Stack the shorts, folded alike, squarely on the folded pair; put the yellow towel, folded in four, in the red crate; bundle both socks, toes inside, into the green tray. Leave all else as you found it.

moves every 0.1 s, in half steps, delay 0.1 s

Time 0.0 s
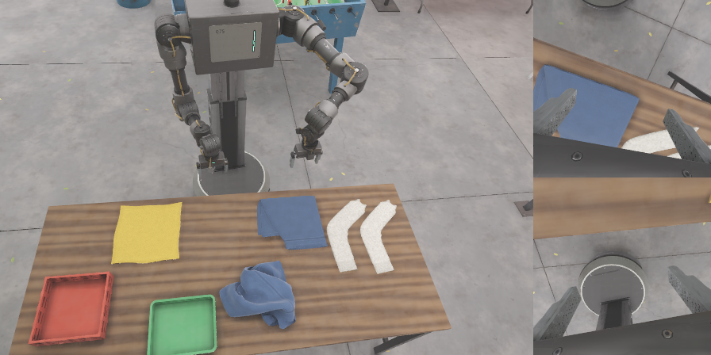C555 R463831486500600500403500475110e428793553 L568806487500600500597500525110e606714528

hold
R502494501 L496498498
R506484501 L491494496
R509482499 L480488491
R504490500 L471482487e478486480
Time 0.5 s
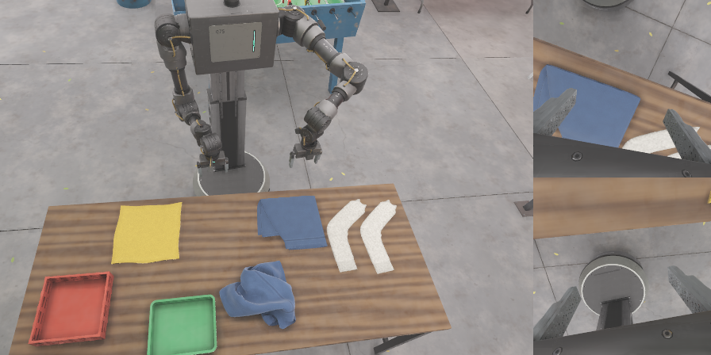C555 R464829486500600500403500475110e428793553 L566806487500600500597500525110e605714527

L472484488e478484480
Re507500503 L485492494e489488489
L496498498
hold
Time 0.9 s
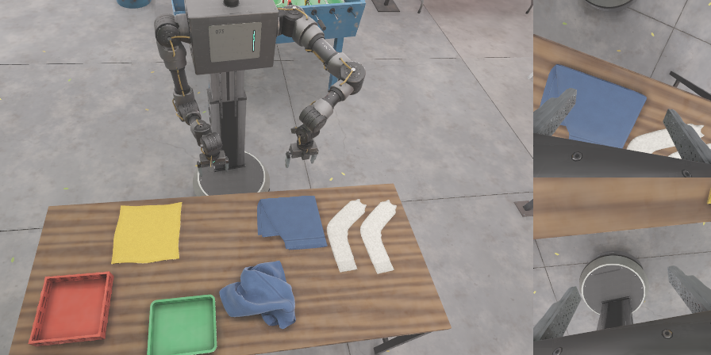C555 R464829486500600500403500475110e429793553 L562803485500600500597500525110e602711524

hold
hold
B501500500
B506500499
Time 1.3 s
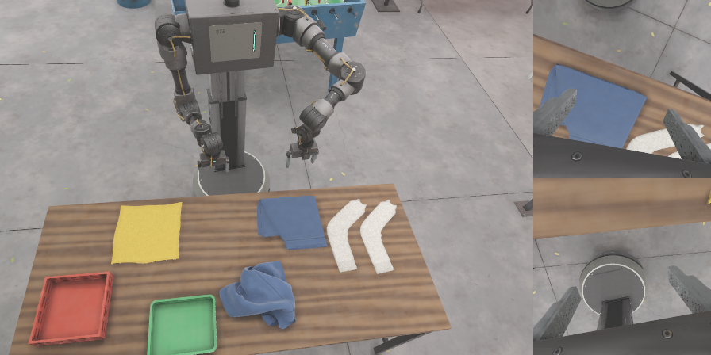C555 R464829486500600500403500475110e429793553 L562803485500600500597500525110e602711524

B514500497
B524500495
B533500494
B542500493
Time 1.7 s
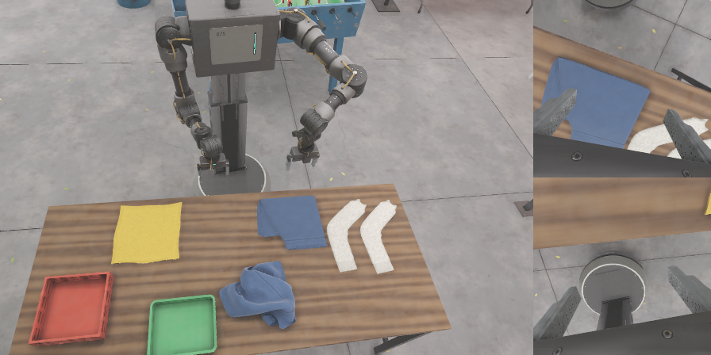C555 R465828480500600500403500476110e430793547 L563803477500600500597500524110e603711517

B549500491
B555499489
B561499488
B564499489
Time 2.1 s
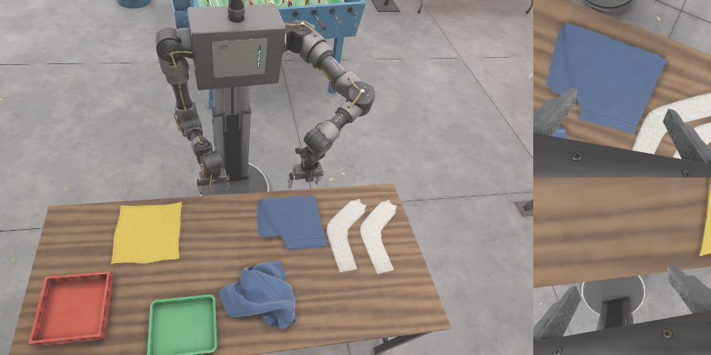C555 R467829458500600500402500479110e434793528 L564803452500600500598500521110e605711493

B567499489
B567499489
B568499489
B567499488
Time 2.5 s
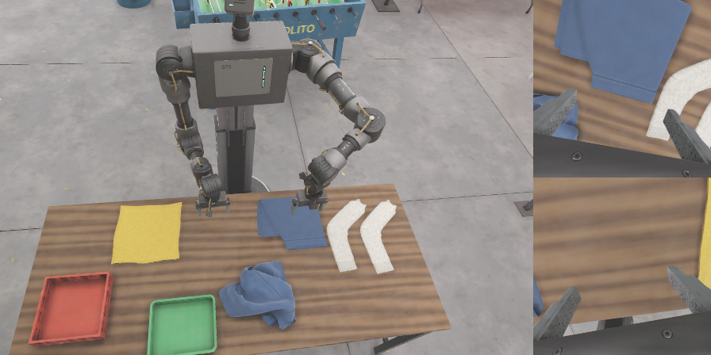C555 R468829433500600500402500482110e438793502 L566803424500600500598500518110e608711461

B562499489
B558499490
B553500491
B546500493
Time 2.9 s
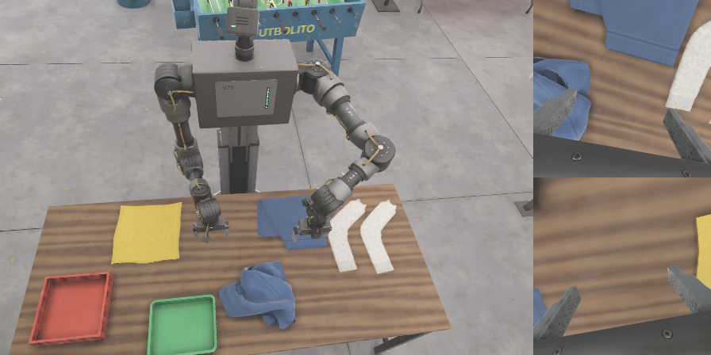C555 R469829403500600500401500486110e441793476 L566803391500600500599500514110e610711429

B537500493
B530500494
B520500496
B511500497
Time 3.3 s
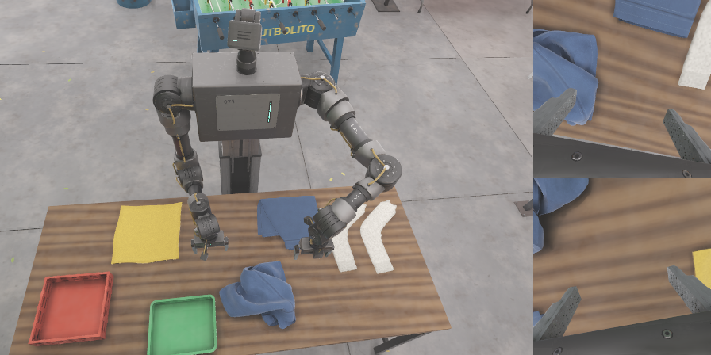C555 R469829388500600501401500487110e443793460 L566803374500600500599500512110e610711409

hold
hold
hold
hold
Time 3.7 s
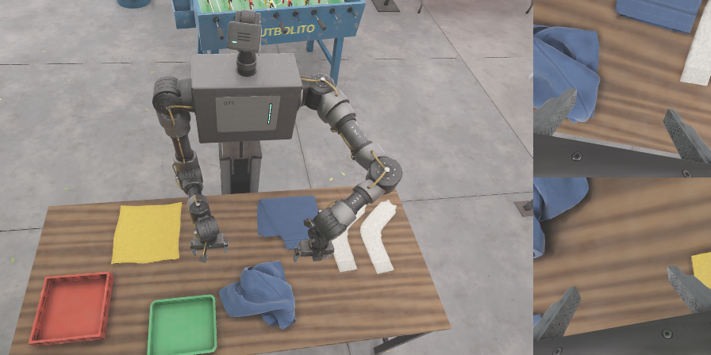C555 R469829387500600500401500488110e443793457 L566803373500600500599500512110e610711406

hold
R502498494496498498500 L497500492498498499500
R507494490492498499500 L494496489496496498497
R512488483484496497500 L489492480494492498500
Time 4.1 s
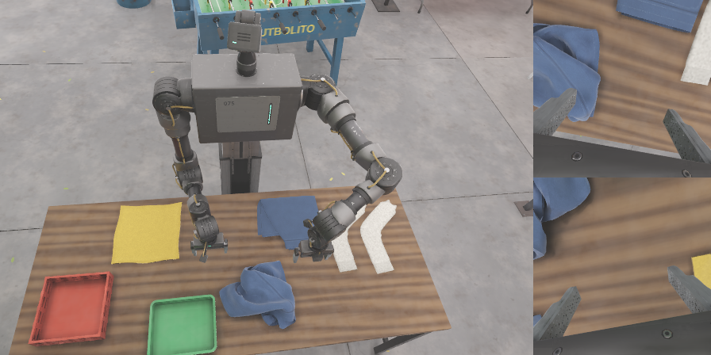C555 R469828386501600498401500487110e443793458 L565803372500600499599500513110e610711406

R515484476477492497500 L484490471493488497495
R519484471472490495500 L478488465491486496500
R519482467472492495500 L477488462488486497497
R519482467472492495500 L480488461488486497500
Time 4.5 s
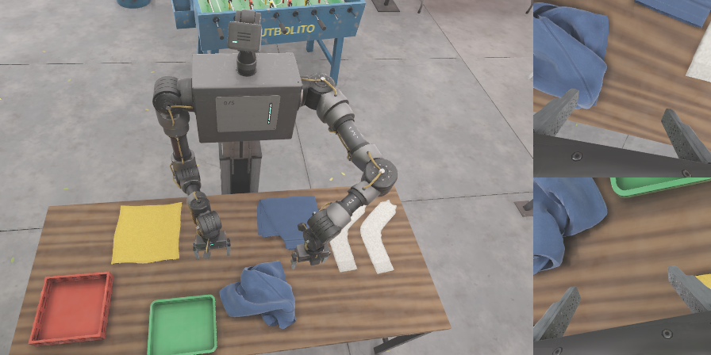C555 R473825381504598482402500482110e440793458 L562801366503600494598499521102e606710404

R520480467470492494500 L482488462489486495500
R524478473473490493500 L481488464489486495500
R529472478476486494495 L479488463489486495496
R543460490483480495500 L479488463488486497500
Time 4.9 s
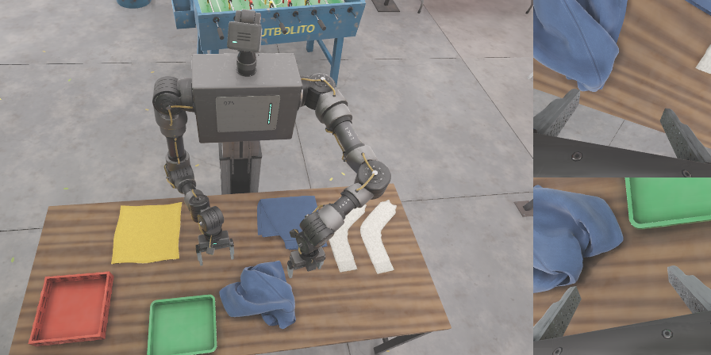C555 R478821375510592463403500475110e433793457 L558799358507599486595498532098e599710401

R559448504491476496492 L480488461488486497497
R569440512495472496500 L482488462489486495500
R571438513494470498495 L483488462489486495500
R568440514494470498500 L481488464489486495500
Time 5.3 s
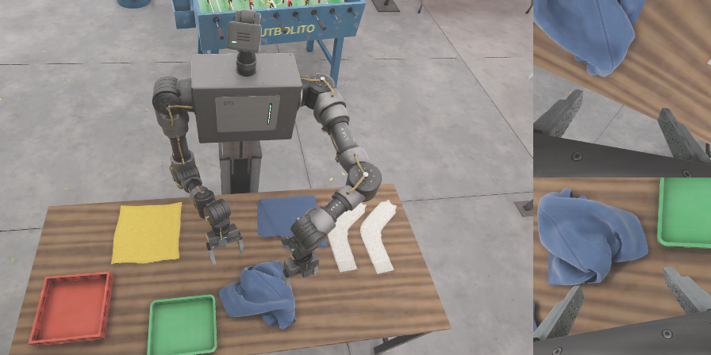C555 R490810375520589459409501458096e440793457 L554796349511597480591498542095e592709398

R562444513496474498500 L480488465488488497500e466516492
R538468508498484499500 L487492479493492497500e481518498
R516488503e501498492 L497500492498496499497
R506496501500498500496e483504488 L499500497500500500496
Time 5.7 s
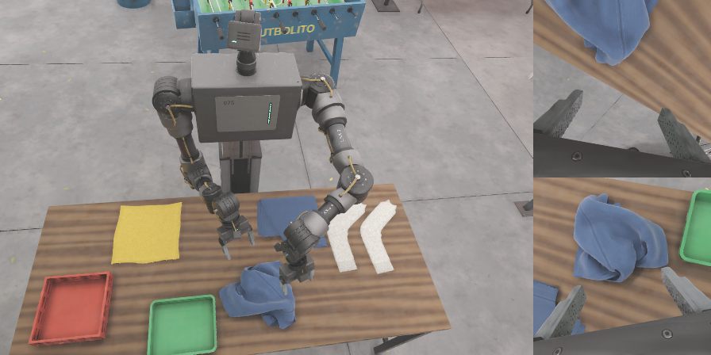C555 R500801377526588461417500444095e452791456 L551794344515596475587499548095e585711396

R520482504499492497500e499500487 L493496491496496498500
R540462508497482497500e523494486 L486490477493492497500e476512496
R537466509496484498500e520494484 L487492479494492498500e479516498
R518484503e499498482
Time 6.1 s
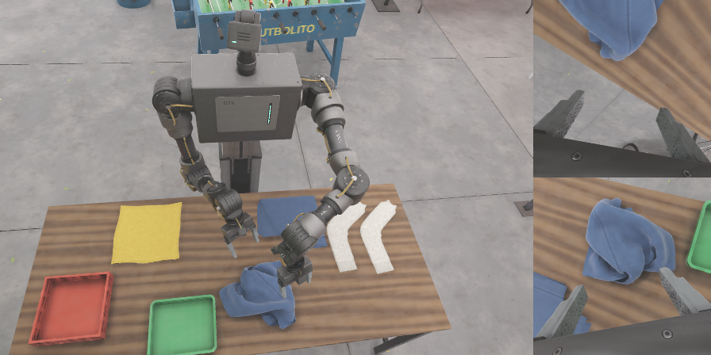C555 R506796379531587462422500438091e452791454 L549793341517595473586499552091e582712396

R504498502500498500500e483498484
R506496502500496500500e488498486 L500498496498498499500
R512488503500494500500e502496486 L497496492496498498500
R514486504500494500500e508496491 L494498493496498498500
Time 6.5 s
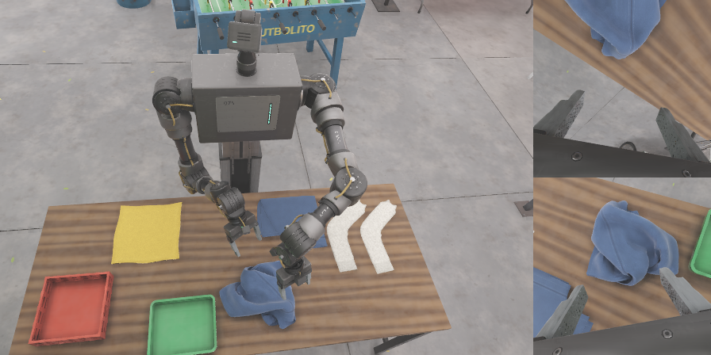C555 R508794379532587462424500435091e451791450 L548793339518594472585499553091e581713396

R508492501e504498495 L497498497
hold
hold
L500500500
R500504500 L500504500
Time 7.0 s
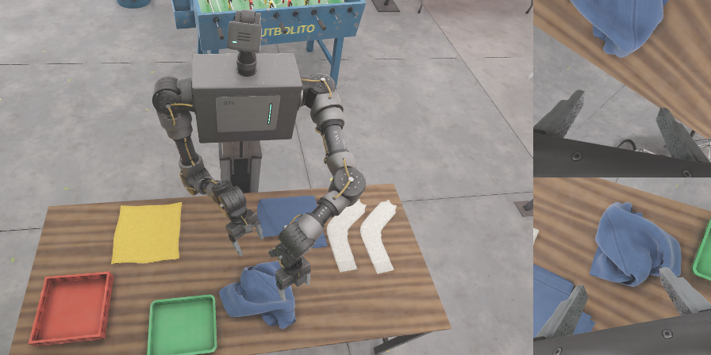C555 R509793379533587463425500434091e452790449 L548793339519594471584500554091e579713395

R500516500e499518502 L500516500e502522501
R500532500e499536502 L500532500e502538501
R500546500e498546504 L500548500e502548501
R500552500e498546506 L500552500e500550500
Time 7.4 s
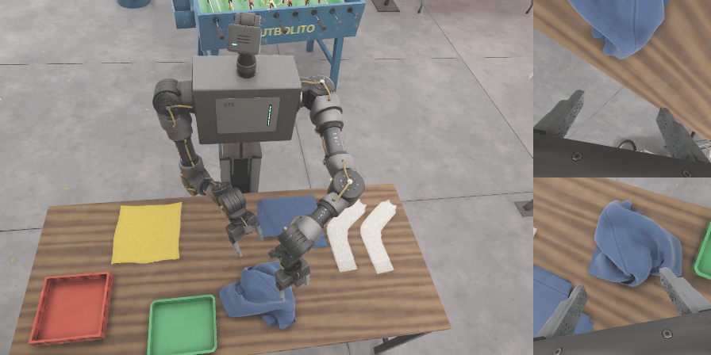C555 R509796379533587463425500434091e452794449 L548796339519594471584500554091e580717396

R500552500e498546506 L500552500e500550500
R500546500e498544504 L500546500e500544500
R502540501e500542500 L499540502e500540500
R499542502e499542502 L499542502e500542500
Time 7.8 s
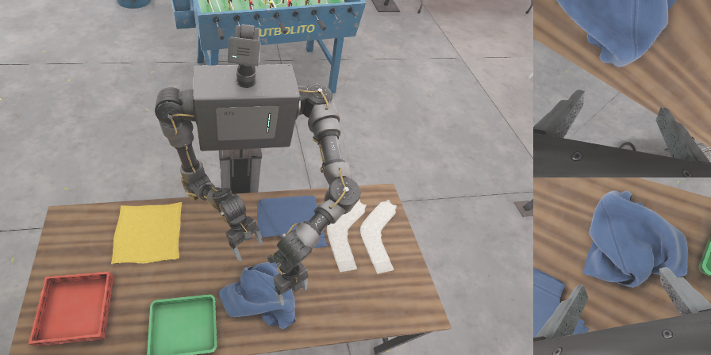C555 R509807379533587463425500434091e451803450 L548807339519594471584500554091e579727396

R500540500e499542502 L500540500e502542501
R500538500e500542500 L500540500e502540501
R500528500e501540494 L500528500e503534499
R500516500e501528494 L500514500
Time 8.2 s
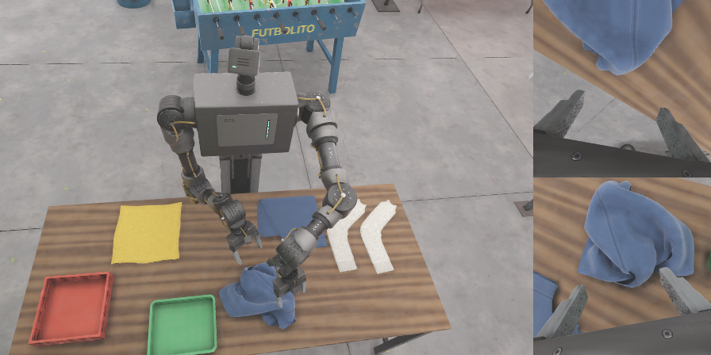C555 R509816379533587463425500434091e451812450 L548816339519594471584500554091e579736396

R500504500e502510496
hold
hold
hold
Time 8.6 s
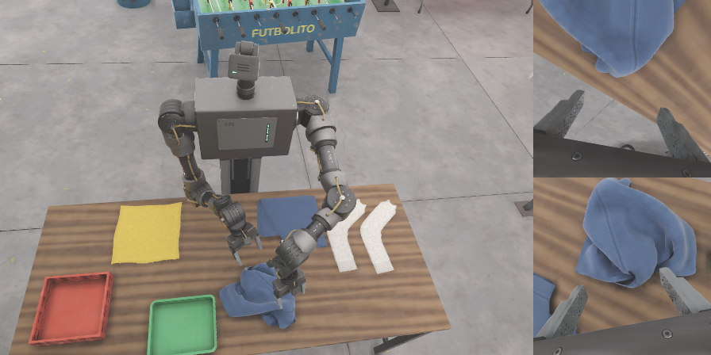C555 R509818379533587463425500434091e452815449 L548817339519594471584500554091e580739396

L500502500509540489497
L500502500516582477500e496466494
L500500500520598469500
L500498500520600469500
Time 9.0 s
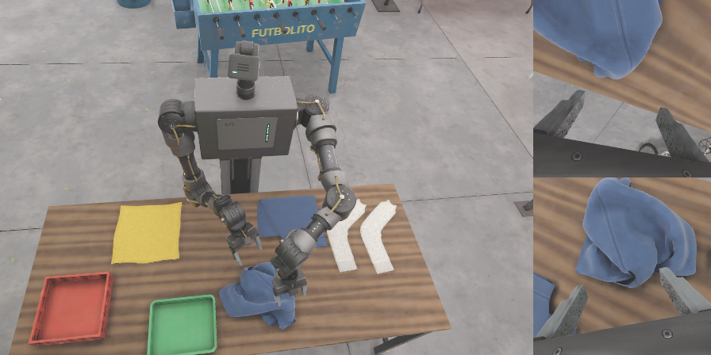C555 R509818379533587463425500434091e452815449 L548818339518594471596490527088e579736395

L499498502520600469500e493472497
L502500501520600469497
L500500500520600469500
L500500500520600469500e486472496
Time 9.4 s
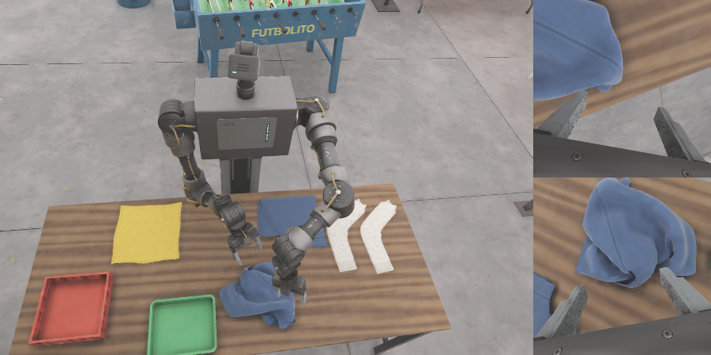C555 R509818379533587463425500434091e452815449 L548818339519594471584469455085e578729394

L500498500520600469500
L500500500520600469500
L500500500520600469500
L500500500520600467496
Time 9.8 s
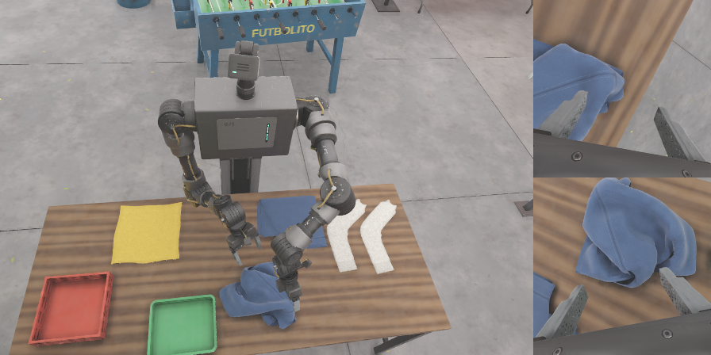C555 R509818379533587463425500434091e452815449 L548818339519594471523467408085e575724394

L500498500520600469500e487482499
L500500500520600469495e502496501
L500498500520600469500
L502500501519594471500e498498499
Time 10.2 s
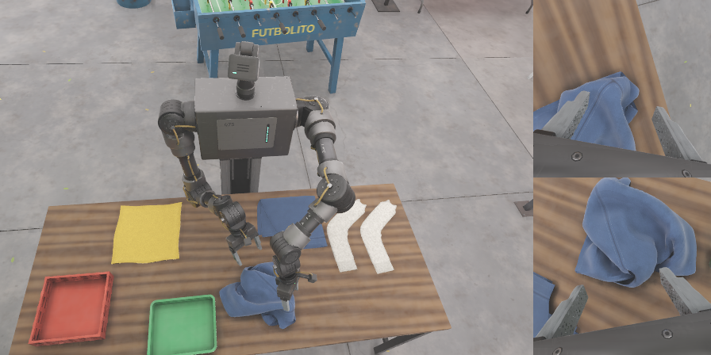C555 R509818379533587463425500434091e452815449 L548818339519594471448484416080e573721394

L500500500512560481500
hold
hold
hold
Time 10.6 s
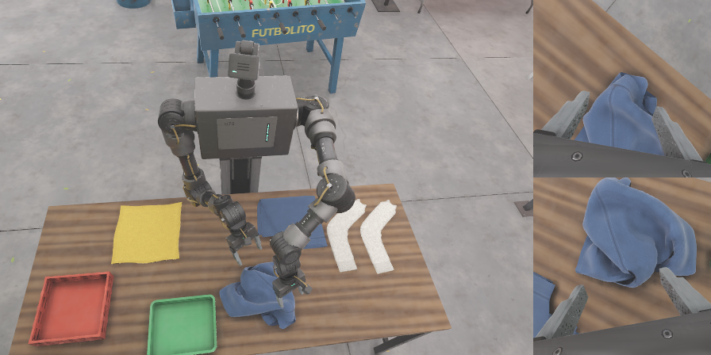C555 R509818379533587463425500434091e452815449 L548818339519594471416501446080e573720394

R502498501498500499500
R506494496496500498500
R514486488492500499500
R525474478487498501500
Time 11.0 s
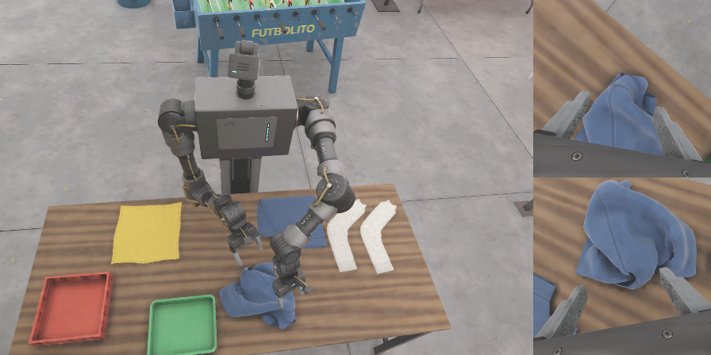C555 R510817379533586461425499434091e451815449 L548818339519594471416500446080e573720394

R534462471480498500500e498490458
R546452468475496498500e499488452
R556444470472494495500e496482444
R566436472469492491500e491474433
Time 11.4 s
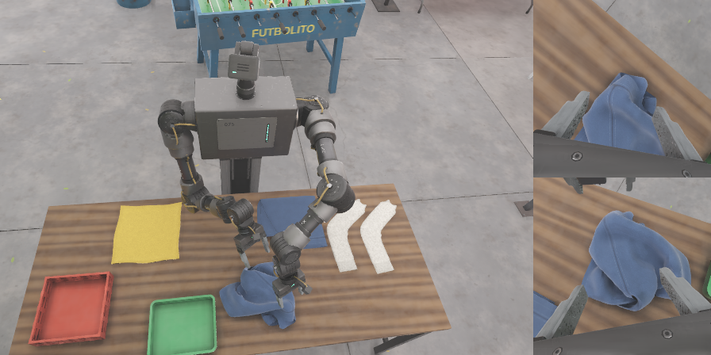C555 R518809372534579449426489433091e450813440 L548818338519594471416500446080e573720394

R576432480468488489500e491466429
R584432492468484484500e491460424
R589434505472480479500e490454417
R588446522479476478500e488448421
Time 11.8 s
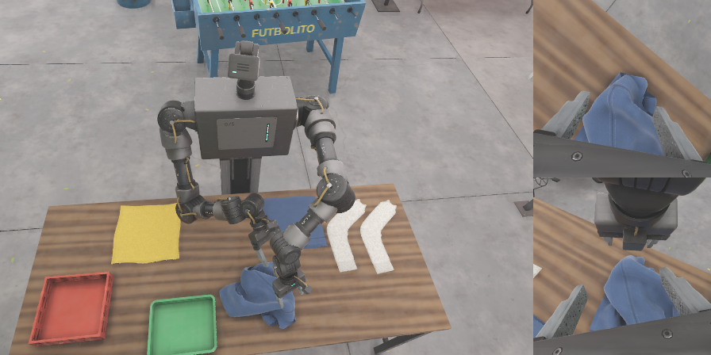C555 R535794369546562436431480431091e448805424 L548818339519594471416500446080e573720394

R586458539485470479500e487440423
R575478554493466480500e486434425
R558500562504466486500e485428424
R537524561513466495500e484422430
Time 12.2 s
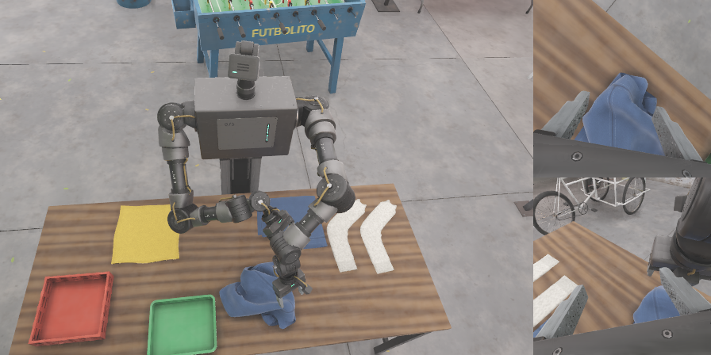C555 R551787378566548443443482420091e445791406 L548818339519594471416500446080e573720394

R513544557521470502500e481416433
R484562548528476512500e480412439
R458574532530486521500e480410444
R433578515531494529500e478404449
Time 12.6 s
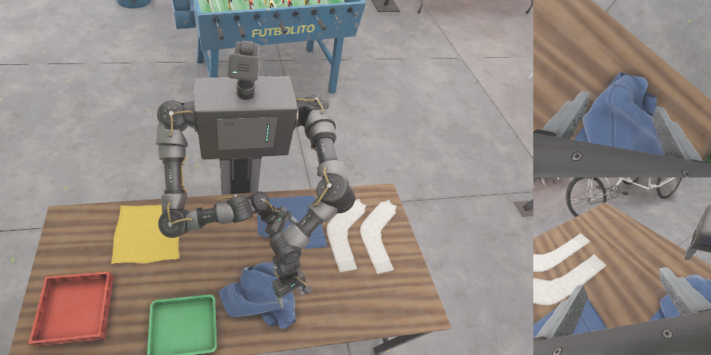C555 R552797389573558463460493409091e441775392 L548818339519594471416500446080e573720394

R412576502532504533500e478406456
R399566487531512535500e481408464
R394556479526518535500e484416471
R394544474522522535500e486424477
